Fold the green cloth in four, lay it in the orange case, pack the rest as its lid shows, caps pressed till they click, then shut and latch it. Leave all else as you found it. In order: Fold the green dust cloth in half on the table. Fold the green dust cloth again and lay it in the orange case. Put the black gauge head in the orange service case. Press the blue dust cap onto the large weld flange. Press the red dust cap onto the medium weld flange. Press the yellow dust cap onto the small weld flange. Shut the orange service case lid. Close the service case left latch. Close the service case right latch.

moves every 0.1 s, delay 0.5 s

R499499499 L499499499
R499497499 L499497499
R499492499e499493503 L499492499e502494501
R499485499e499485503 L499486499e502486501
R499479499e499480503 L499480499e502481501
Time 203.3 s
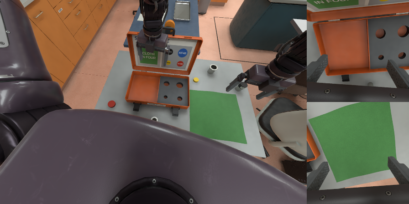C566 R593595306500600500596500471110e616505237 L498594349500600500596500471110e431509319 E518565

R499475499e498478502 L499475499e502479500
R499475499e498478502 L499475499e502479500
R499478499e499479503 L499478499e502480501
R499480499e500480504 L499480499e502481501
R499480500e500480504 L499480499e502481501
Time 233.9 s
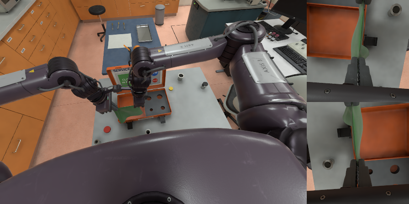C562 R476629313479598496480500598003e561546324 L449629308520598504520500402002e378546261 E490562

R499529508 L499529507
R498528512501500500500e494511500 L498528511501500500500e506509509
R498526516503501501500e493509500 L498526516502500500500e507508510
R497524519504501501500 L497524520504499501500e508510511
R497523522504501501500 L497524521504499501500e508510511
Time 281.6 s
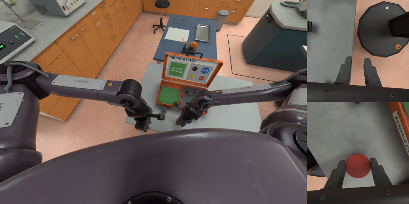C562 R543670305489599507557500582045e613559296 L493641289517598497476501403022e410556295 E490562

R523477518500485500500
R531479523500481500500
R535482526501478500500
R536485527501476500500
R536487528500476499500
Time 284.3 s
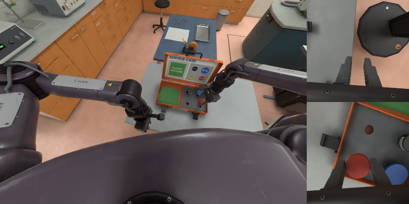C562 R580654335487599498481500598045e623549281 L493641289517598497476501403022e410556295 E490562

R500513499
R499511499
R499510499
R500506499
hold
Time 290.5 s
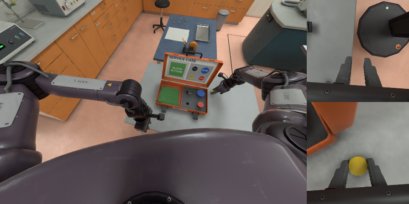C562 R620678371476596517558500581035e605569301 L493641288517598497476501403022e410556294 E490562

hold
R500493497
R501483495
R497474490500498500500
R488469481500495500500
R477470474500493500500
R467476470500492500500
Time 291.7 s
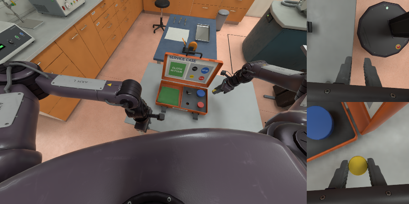C562 R614665363475596515552500586035e616557291 L493641288517598497476501403022e410556294 E490562

R450493480500489500500e499498504
R450495481500489501500e497497508
R450495483500488501500
R449495484500488500500
R449496484500488500500
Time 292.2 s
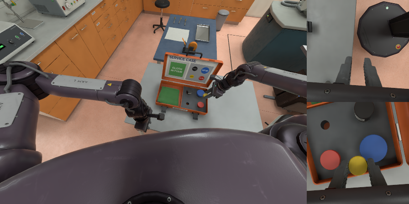C562 R589658349473596510534500594035e623552279 L493641289517598497476501403022e410556295 E490562

R449497485500488500500
R449497486500487500500
R448497487500487500500e480501531
R448497488500488500500
R448497488500488500500
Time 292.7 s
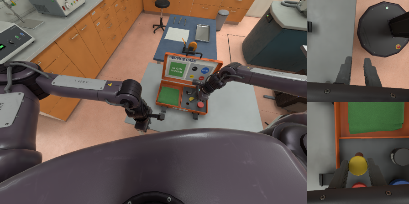C562 R562656339471596504513500599035e621552283 L493641289517598497476501403022e410556295 E490562

R448498488500488500500
R449498489500488501500
R449499490500488501500e460505531
R448499491500488500500e456504530
R448499491500489500500e453504527
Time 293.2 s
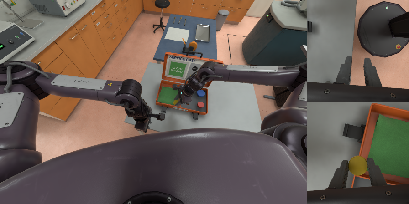C562 R534655332471596497489500599035e612553298 L493641289517598497476501403022e410556295 E490562

R448500491500490500500
R448500492501490500500
R449500492501490500500
R449501493500491500500
R449502494500492501500
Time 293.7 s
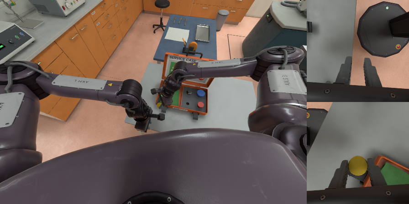C562 R505655326473596490466500594035e592556314 L493641288517598497476501403022e410556295 E490562

R451503494500492501500e449503503
R458504495500493500500
R469505497501496500500
R482504498501498501500
hold
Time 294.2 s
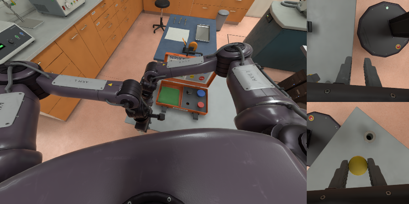C562 R477655322475596485449501586035e565560323 L494641288517598497476501403022e411556295 E490562

R501500500
R502500499500500500500
R501499499
R503503501
R508511503499500501500
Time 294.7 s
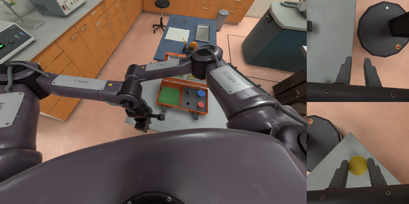C562 R460658320476596483441500581035e545562322 L494641288517598497476501403022e411556295 E490562

R511517504499500502500
R510519503499500502500
R506516502499500502500
R502511500
R501508499
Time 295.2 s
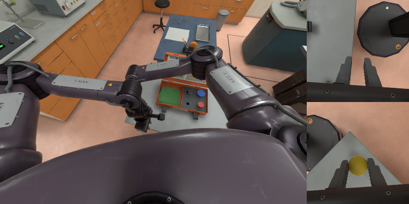C562 R461659320476596483441500581035e544562322 L494641288517598497476501403022e411556295 E490562

R500508499
R501508499
R502507499
R503508500
hold
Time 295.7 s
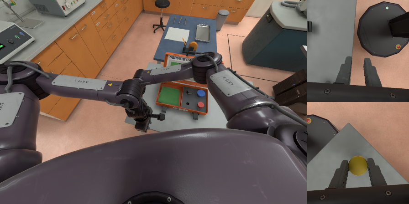C562 R464668322473594481441500581035e547567321 L494641288517598497476501403022e411556294 E490562

hold
R501497499
R502487499
R506480500e508487504
R516481501500501500500e514486505
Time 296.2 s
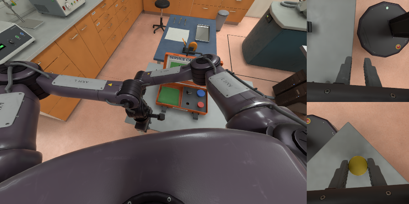C562 R463670323472594480441499581035e547569322 L494641289517598497476501403022e411556295 E490562

R530483503500502500500
R542485506500503500500
R549486508500503500500
R551488508499503500500
R551489508499504500500
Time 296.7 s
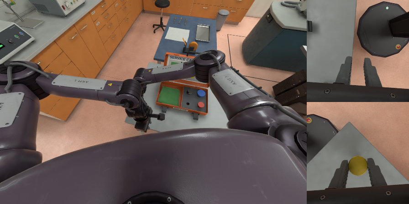C562 R466665322473595481441500581035e549566322 L494641288517598497476501403022e411556294 E490562

R551490507500504500500e544488487
R551491507500504500500e541487485
R551492507500504500500e539489482
R551493507500504500500e536491480
R551493507500504500500
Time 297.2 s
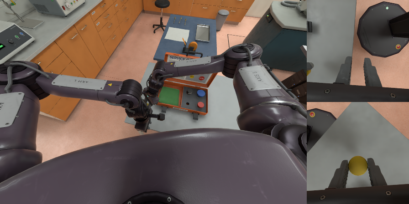C562 R490657327472594482447500585035e571560322 L494641288517598497476501403022e411556294 E490562

R551494507499504500500
R551495507499505500500
R551496507500504500500
R551497507500504499500
R550499506500504499500
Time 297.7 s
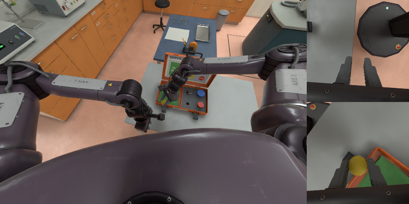C562 R519653332470594485454499589035e596554312 L493641288517598497476501403022e410556294 E490562

R546501506500503500500
R535505504
R523508502e501498497
R511505501501501499500
R502500500
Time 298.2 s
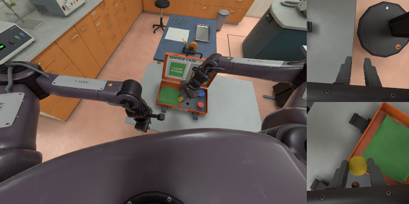C562 R547651337469594487461500592035e612551298 L493641288517598497476501403022e410557295 E490562

hold
hold
hold
hold
R500500499
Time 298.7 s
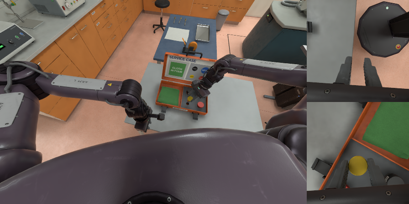C562 R561654340469594488464500593035e616550292 L493641288517598497476501403022e410556294 E490562

R499501500
R499500499
hold
R500499499500500500500
hold
R500504499
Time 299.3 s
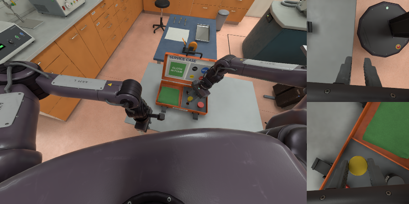C562 R562654340469594488464500593035e616550292 L493641288517598497476501403022e410556294 E490562

R502514500
R503519501
R502519501
R500517500
R500514499
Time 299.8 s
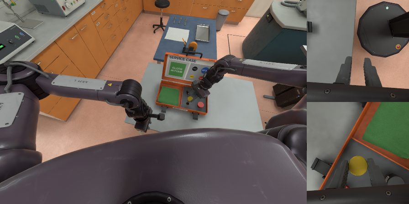C562 R562655340469594488464500593035e616550292 L493641288517598497476501403022e410556295 E490562

R500512499
R500511499
R499509498
hold
hold
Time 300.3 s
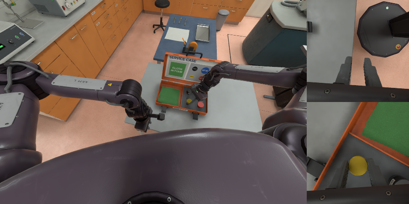C562 R563665340469594488464500593035e614554295 L493641288517598497476501403022e410556294 E490562

R499500499500500500515
R499499499
hold
hold
hold
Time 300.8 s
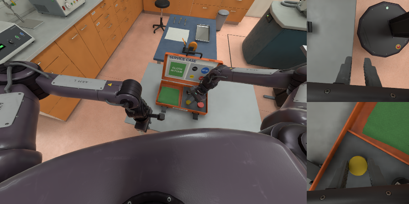C562 R563669341469594488464500593035e612556297 L493641289517598497476501403022e410556295 E490562

hold
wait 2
R500487500501501500500
R499473502502502500500
R499462509507506500500
R498456518512511499500
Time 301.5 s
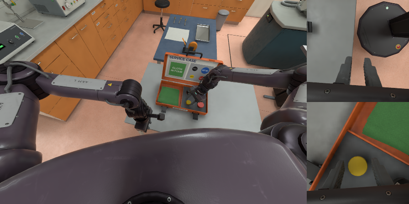C562 R563669340469594488464500593050e612556297 L493641288517598497476501403022e410556294 E490562

R498454526515515499500
R497454532518517499500
R497454536520518498500
R498455537521519497500
R499455537522519495500
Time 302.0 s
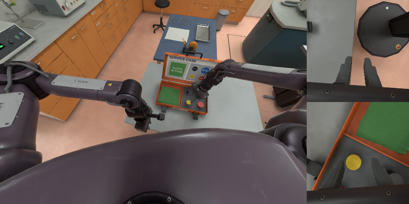C562 R563657344468595498470492595050e617552291 L493641288517598497476501403022e410556294 E490562

R500454536521518494500e498494506
R500453535520517493500e494492515
R500454535520516493500e491492520
R500456533517514493500
R501459531514512493500
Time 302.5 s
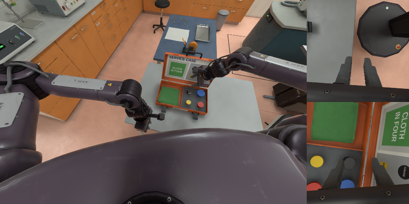C562 R562632363478588541502458591050e623549280 L493641289517598497476501403022e410556295 E490562

R501471526510508494500
R501484520507505496500
R501493510
R500498501501501499500
hold
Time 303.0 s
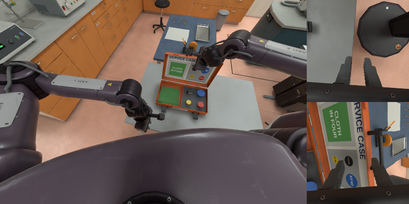C562 R562606383505568573519428567050e620545287 L493641289517598497476501403022e410556295 E490562

R499499498
hold
hold
R501505506500500500494
R503511514
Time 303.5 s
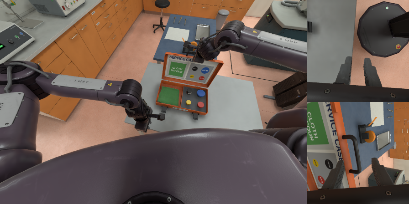C562 R563600390514561578520421559050e615543293 L493641288517598497476501403022e410556294 E490562

R503513516
R502512515
R501509512
R501506509
R501504504
hold
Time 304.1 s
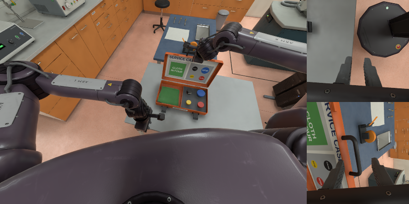C562 R563603394514561578520421559050e614544295 L493641289517598497476501403022e410556295 E490562

hold
R501502501500500500460
R500502500500500500460
R500502500500500500460
R500501500500500499461
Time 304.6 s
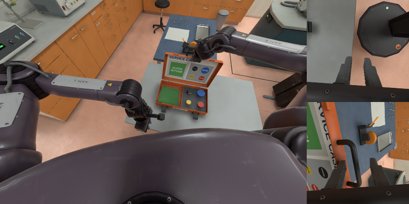C562 R564608400514561578520421559044e612545298 L493641289517598497476501403022e410556295 E490562

hold
R499497498501500500500
R499496498
hold
hold
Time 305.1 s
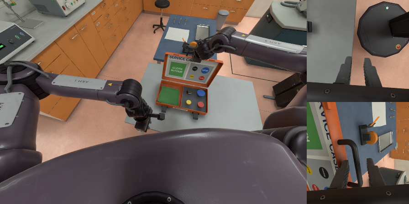C562 R565609400514562577520422559025e612545298 L493641289517598497476501403022e410556295 E490562

hold
hold
hold
R498496497
R496494486499500502500e502496497
R493493473497500503500e505495493
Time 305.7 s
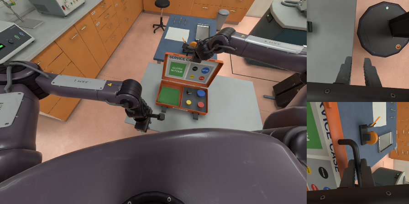C562 R565609400514562577518422560010e612545297 L493641288517598497476501403022e410556294 E490562

R490493462495501503500
R488494454493501503500
R487498451492500504500
R487502451493500504500
R487507451492500504500
R488511452492500503500e502498498
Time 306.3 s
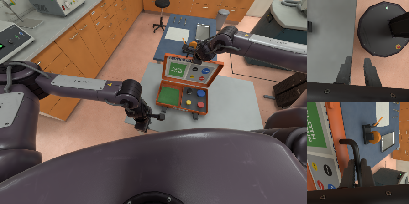C562 R563607392513565575518424562010e613543295 L493641288517598496476501403022e410556294 E490562

R488516453492500503500
R488520455491500504500
R488525457491501504500
R489529459492501504500
R490532462492500503500
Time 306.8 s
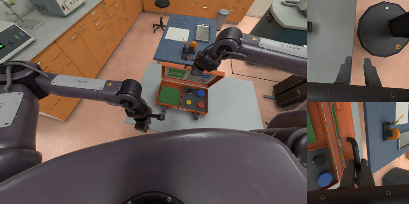C562 R557610367510575565520435573010e616544291 L493641288517598497476501403022e410556294 E490562

R491534465491500503500
R492537469491501504500
R492539472492501504500e497509502
R493540476493501503500e496510505
R494541479492501503500e495511505
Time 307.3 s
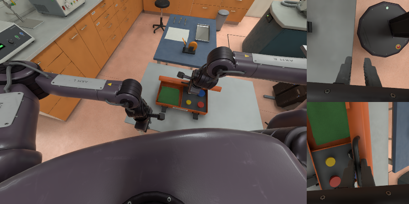C562 R552623344507585553522447582010e617545292 L493641289517598497476501403022e410556295 E490562

R495538483493501503500
R496533488494501503500
R497527492495501502500
R498519495497501502500
R498514497498501502500
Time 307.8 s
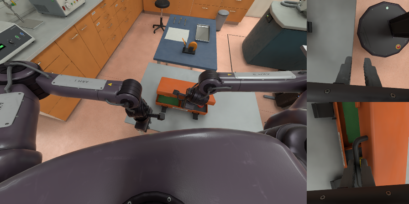C562 R548645329503592539522461589010e615551294 L493641289517598497476501403022e410556295 E490562

R498513497498501502500
R499513497498502502500
R499511498498502502500
R499506499
hold
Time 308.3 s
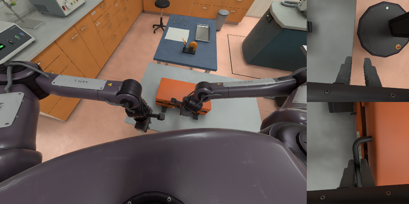C562 R547661324501595530522470593010e613557296 L493641289517598497476501403022e410556295 E490562

hold
hold
R499499499500501501514
hold
hold
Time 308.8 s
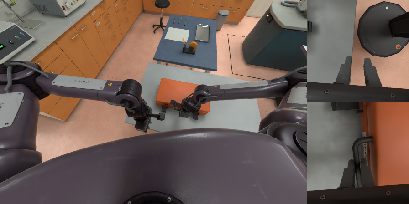C562 R547668323500596527522474594010e612559297 L493641289517598497476501403022e410556295 E490562

R499498499
hold
hold
hold
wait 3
R500488496 L505505503500494498478
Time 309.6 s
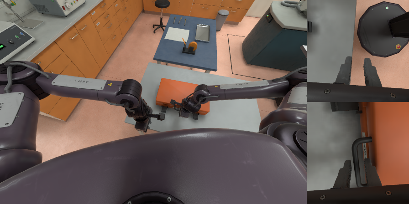C562 R547667323499596527523474594024e612559297 L493641289517598497476501403022e410556295 E490562

R500477493 L511511508499487495500
R500475492500502501500e505488495 L514514510499482492500
R502479491500505502500e507490492 L515515512500478491500
R506488488500509504500 L515514512500476490500
R510498485499514507500 L515514512501475490500
R513504484500519510500 L515513512502475490500
R513506484501522512500 L513513512503475490500
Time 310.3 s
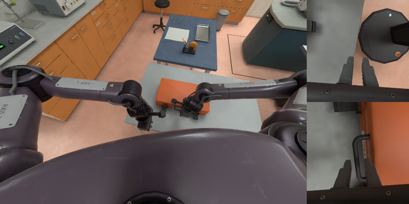C562 R547661321499596527524474594024e614558295 L497644291522597498489501401008e410559294 E490562

R512506484503522512500 L513513513505475491500e497521490
R511506486504521512500 L512513513505475491500e500521490
R511505488505521511500 L511513514506476491500e502522489
R512505489505521511500 L510514514507476492500e506521491
R512505489507521510500 L510516514507476493500e512520495
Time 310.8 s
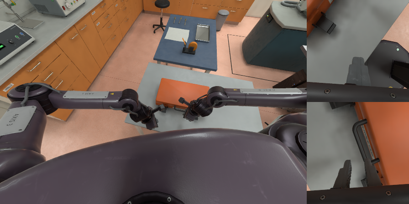C562 R552658315493596527550480584024e622554283 L505653299537592514535500406000e406571289 E490562

R512505489508521509500 L509517514507477494500e516517499
R513506488509521509500 L506515511507482495500
R514506489510521508500 L504512508505487496500
R515506488510520507500e495517519 L501506504503493498500
R515506487510519505500e494525518 L500501501
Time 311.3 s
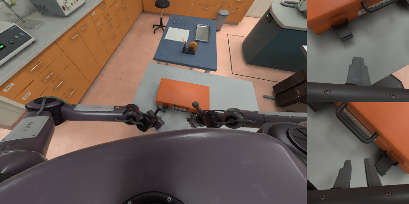C562 R559662308486591539583489554024e628551264 L512661307538583541574500432000e407583283 E490562

R514506488508515503500e494527509
R512507489507513503500e495526504
R507504492
R502500497502502500500 L499499499
hold
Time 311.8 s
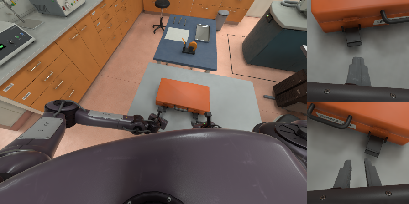C562 R567665302492582557598498518024e627554266 L514667312530577557589500454000e414589284 E490562

hold
R498511501500500500476 L500511501
R498522505 L501522503
R501522512 L503523510
R504518517 L504518517e512503502
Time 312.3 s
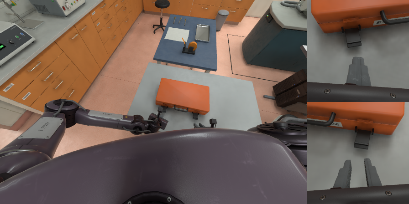C562 R571667299498577564600500504024e626563268 L514667313530576557588500453000e415589284 E490562

R504510519 L504510519
R504501517 L503502517
R503493512 L503493512
R502487508 L502487508
R503483512 L503482512
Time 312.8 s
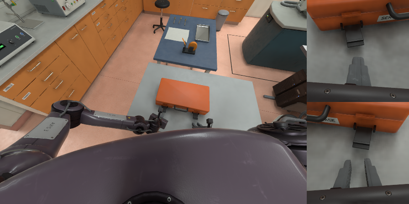C562 R572676303498576565600500504024e624568271 L515676316530576557588500453000e418591284 E490562

R503482515 L503483514
R503485513 L502485513e500496504
R502488512 L502488512
R502492510 L502491511
R502494509 L502495509
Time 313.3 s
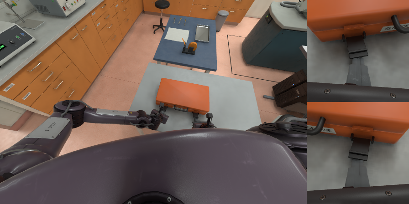C562 R574674311498577564600500504000e625564272 L517674324530577557588500453000e420592286 E490562

R501497505 L501498505
hold
hold
R499495490502500500540 L496493491500500500540
R499490479504499500540 L491486482499500500540
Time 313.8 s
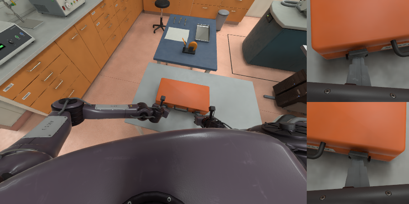C562 R575668318498577564600500504000e627556267 L518668331530577557588500453000e420590286 E490562

R504483469505499500540 L483478477499500501540
R511476466508499500540 L478470477499500501540e475494491
R516472469509498500540 L477466482498500501540e476495489
R519471474508498500540 L479466487498500501540e480499488
R515475483506499500540 L484472492498500501536e488503490
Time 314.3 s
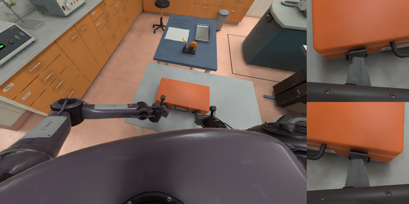C562 R575666315497576565600500504000e627556266 L517666329530577556588500453000e419590285 E490562

R509481491504499500526 L490479497
R504489496 L495489499
R501496498501500500500 L498497499
hold
hold
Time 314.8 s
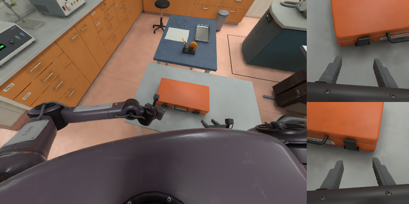C562 R583653301495567574600500507061e629549262 L507649320529579554588500453065e407588280 E490562

hold
hold
hold
hold
hold
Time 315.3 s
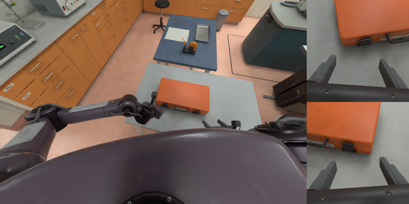C562 R585649300495564576600500507080e629545260 L505645319529580553588500453080e405589278 E490562

hold
hold
hold
hold
hold
